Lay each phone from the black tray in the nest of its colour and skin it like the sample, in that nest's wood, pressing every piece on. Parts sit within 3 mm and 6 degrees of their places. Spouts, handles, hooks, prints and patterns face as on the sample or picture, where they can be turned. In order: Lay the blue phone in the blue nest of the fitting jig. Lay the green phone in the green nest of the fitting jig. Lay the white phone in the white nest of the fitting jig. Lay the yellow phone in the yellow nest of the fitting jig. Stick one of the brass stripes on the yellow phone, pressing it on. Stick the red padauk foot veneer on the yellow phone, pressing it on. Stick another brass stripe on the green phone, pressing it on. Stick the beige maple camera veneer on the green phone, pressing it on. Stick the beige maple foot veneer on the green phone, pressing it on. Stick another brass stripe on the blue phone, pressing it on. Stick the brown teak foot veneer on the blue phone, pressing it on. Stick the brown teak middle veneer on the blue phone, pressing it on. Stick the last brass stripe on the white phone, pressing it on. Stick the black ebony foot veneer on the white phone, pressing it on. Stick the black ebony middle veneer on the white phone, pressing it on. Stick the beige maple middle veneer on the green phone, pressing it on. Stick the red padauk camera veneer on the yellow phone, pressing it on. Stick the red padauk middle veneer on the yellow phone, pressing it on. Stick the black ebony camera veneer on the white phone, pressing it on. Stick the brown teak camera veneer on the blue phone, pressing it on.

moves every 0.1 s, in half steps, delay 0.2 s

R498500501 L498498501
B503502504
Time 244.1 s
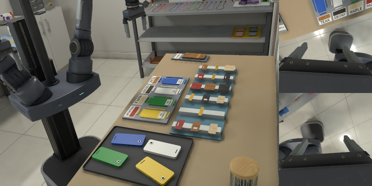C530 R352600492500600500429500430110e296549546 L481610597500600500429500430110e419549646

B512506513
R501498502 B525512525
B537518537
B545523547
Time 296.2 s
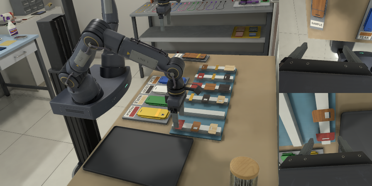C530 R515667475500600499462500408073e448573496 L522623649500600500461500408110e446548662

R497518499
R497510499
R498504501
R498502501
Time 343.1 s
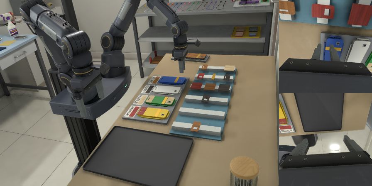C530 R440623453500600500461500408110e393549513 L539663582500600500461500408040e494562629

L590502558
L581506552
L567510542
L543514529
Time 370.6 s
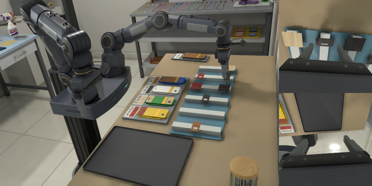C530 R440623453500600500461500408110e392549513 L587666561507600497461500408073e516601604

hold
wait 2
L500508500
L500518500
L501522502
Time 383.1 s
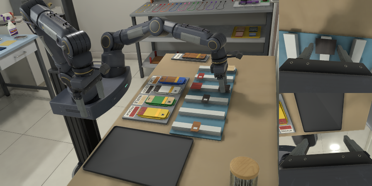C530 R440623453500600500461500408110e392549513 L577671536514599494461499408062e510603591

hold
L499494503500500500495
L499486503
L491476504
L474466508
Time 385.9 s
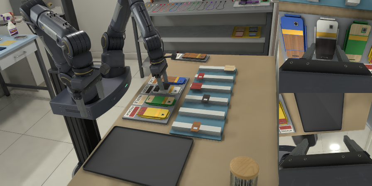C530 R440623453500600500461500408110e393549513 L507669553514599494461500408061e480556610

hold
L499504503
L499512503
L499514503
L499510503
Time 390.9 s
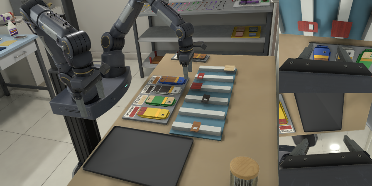C530 R440623453500600500461500408110e392549513 L542663566503600499461500408073e496565618

L605498540497500495500
L602500540
L603500539499500496500
L601500538499500496500
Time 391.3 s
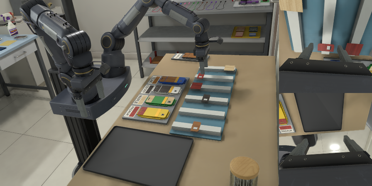C530 R440623453500600500461500408110e392549513 L564663574505600497461499408073e505573620

L601500538
L588504534499498496500
L572508528
L549512520499500496500
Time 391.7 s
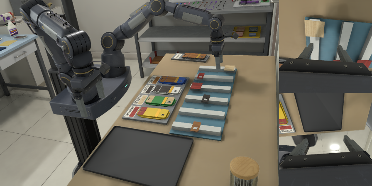C530 R440623453500600500461500408110e392549513 L589663583507600497461500408073e516591618

L524514510498500497500
L508508504
hold
hold
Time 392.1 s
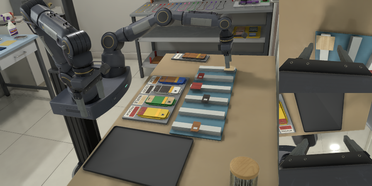C530 R440623453500600500461500408110e392549513 L598666586509600496462500408073e520599617

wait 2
L498498501
L500504500
L502514499
L502522499500502500500
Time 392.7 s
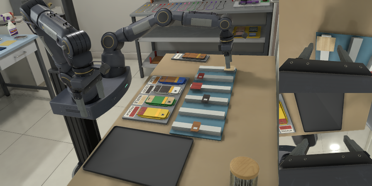C530 R440623453500600500461500408110e392549513 L598666586509599496462500408073e520599617

L500520500
L498514501
L497506502
L497502502
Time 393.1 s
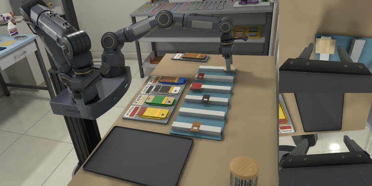C530 R440623453500600500461500408110e392549513 L598671585509599496461500408073e520602617

hold
hold
L498498501499500498484
hold
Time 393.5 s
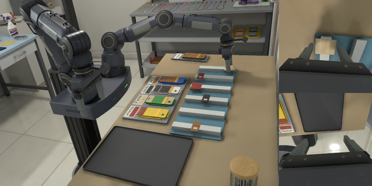C530 R440623453500600500461500408110e392549513 L598671586509599496461500408073e520602617

L498498501500500500500
hold
hold
hold
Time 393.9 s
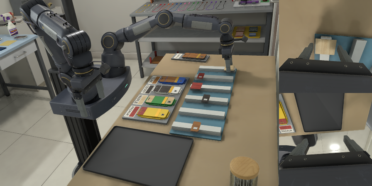C530 R440623453500600500461500408110e392549513 L598671585510599496461500408073e520602617

hold
hold
hold
hold
hold
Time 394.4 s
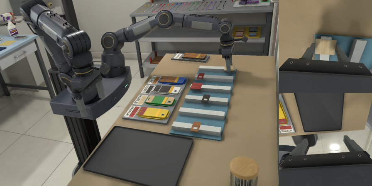C530 R440623453500600500461500408110e392549513 L598671585510599496461500408061e520602617

L497490502500500500495
L496480501
L484470494
L470466484
L445470472
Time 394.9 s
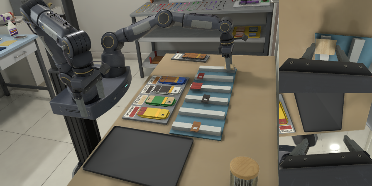C530 R440623453500600500461500408110e392549513 L597668585509599496461500408061e519599617

L420482460
L404490451
L402494448e461438500
L402498448
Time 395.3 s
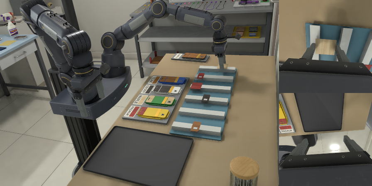C530 R440623453500600500461500408110e392549513 L585664578510599496461500408061e514588618

L402500448
L402500448
L402498448
L403498450
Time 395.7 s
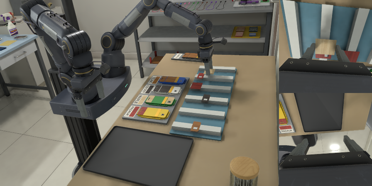C530 R440623453500600500461500408110e392549513 L562664565510599496461500408061e503573616

L402498448
L405498448
L402498448
L403498450
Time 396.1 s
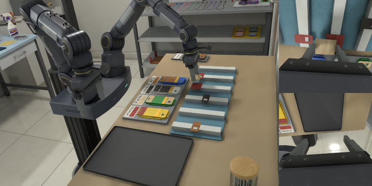C530 R440623453500600500461500408110e392549513 L542664554510599496461500408061e495566611

L403500450
L403500450
L403500450
L406500450
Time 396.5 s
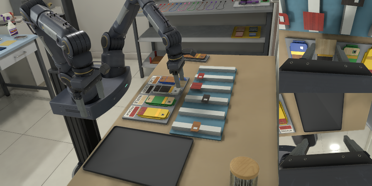C530 R440623453500600500461500408110e393549513 L522664543510599496461500408061e487563605

L407504452
L420510457
L434516467
L458520480
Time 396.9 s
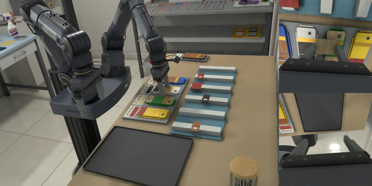C530 R440623453500600500461500408110e393549513 L503665533510599496461500408061e479562597

L481520493
L496512501
hold
hold
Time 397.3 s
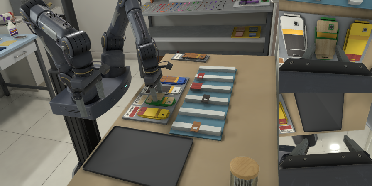C530 R440623453500600500461500408110e393549513 L497669530509599496461500408061e477563593

L500506500
L500512500
L501514502
L501508502
L499504503
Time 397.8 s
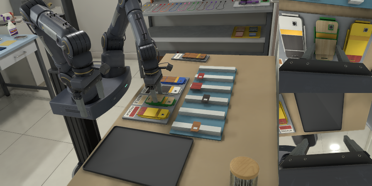C530 R440623453500600500461500408110e393549513 L497671529509599496461500408061e478564592

L499502503499500498510
L499500503500500500506
L498498501500500500500
hold
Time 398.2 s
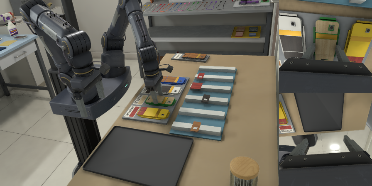C530 R440623453500600500461500408110e393549513 L498672529510599496461500408061e478564591

L499498503501500502500
L499492503504500509500
L497486502508500519500
L497488502506500515500
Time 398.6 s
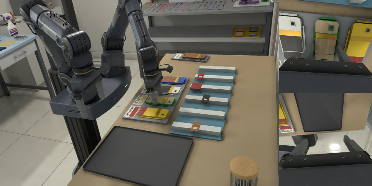C530 R440623453500600500461500408110e393549513 L498672529509600497461500408067e479565591

hold
hold
L498498501500500500472
hold
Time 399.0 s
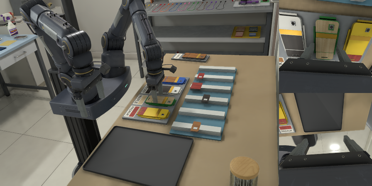C530 R440623453500600500461500408110e393549513 L497670529500600500461500408067e482566592

L499498503
hold
hold
hold
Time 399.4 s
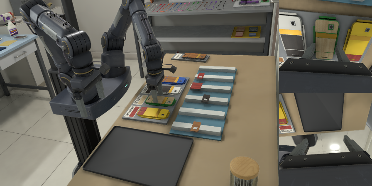C530 R440623453500600500461500408110e392549513 L497670529500600500461500408048e482566592

hold
L499506503
L499512503
L499510503
L499504503
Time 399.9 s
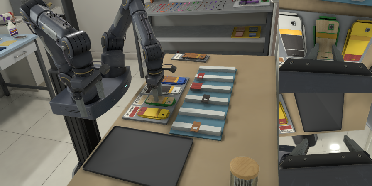C530 R440623453500600500461500408110e393549513 L497671530500600500461500408039e482567591

L499502503
L499504503
L499506503e509506499
L499508503
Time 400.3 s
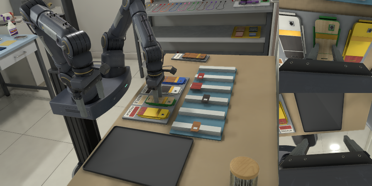C530 R440623453500600500461500408110e393549513 L497672529500600500461500408039e482567591

hold
hold
L499496503
L501480504
L513462513
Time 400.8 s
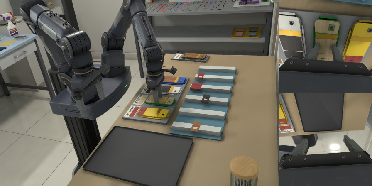C530 R440623453500600500461500408110e393548513 L497672529500600500461500408039e483567591

L530452526499500498534
L556462547
L578478561
L589490570
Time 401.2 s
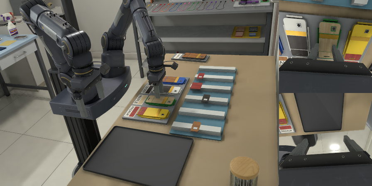C530 R440623453500600500461500408110e392549513 L502665533501600500461500408039e484564598

L591496571
L591500571
L590500569500500500500
L589498570
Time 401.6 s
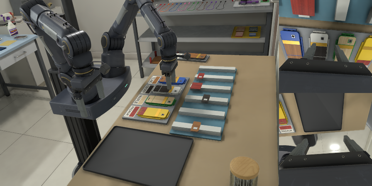C530 R440623453500600500461500408110e393549513 L520663547500600500461500408072e491564608

L589498570
L591500571
L586502567
L578506561
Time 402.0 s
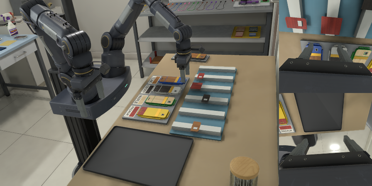C530 R440623453500600500461500408110e393549513 L540663561500600500461500408073e497567616

L565510553500498500500
L542514534
L521514517
hold
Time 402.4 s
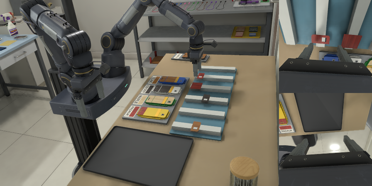C530 R440623453500600500461500408110e392549513 L555665573500600500462500408073e503571620

L499502503
hold
hold
L500510500
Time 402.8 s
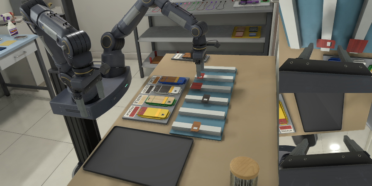C530 R440623453500600500461500408110e392549513 L557666574500600500462500408073e504572620

L502520499
L500522500
L500518500
L498512501
L499506503
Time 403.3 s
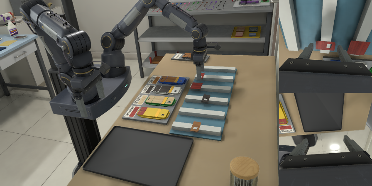C530 R440623453500600500461500408110e392549513 L557670574500600500462500408073e505574619

hold
hold
L498498501500502500484
hold
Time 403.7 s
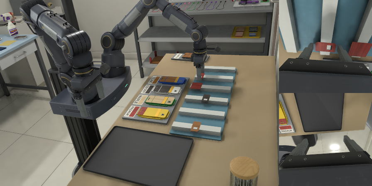C530 R440623453500600500461500408110e392549513 L557672574500600500462500408073e505574619

hold
hold
hold
hold
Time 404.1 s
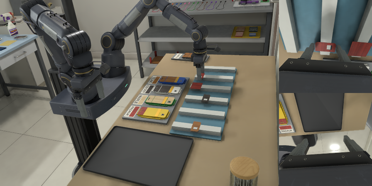C530 R440623453500600500461500408110e392549513 L557672574500600500461500408062e505574618

hold
L498490501500500500495
L497480499
L489470491
L479466476
L459472450
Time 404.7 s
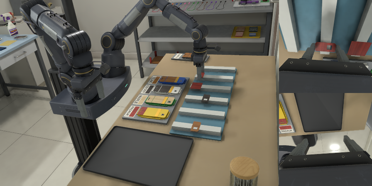C530 R440623453500600500461500408110e392549513 L557670574500600500461500408061e505574619

L445482429
L435490418
L432496413
L433500415e484504455
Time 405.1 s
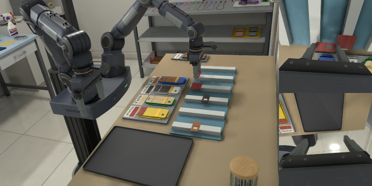C530 R440623453500600500461500408110e392549513 L548664561500600500461500408061e500570612

L433500415
L434498417
L432498413
L431498416
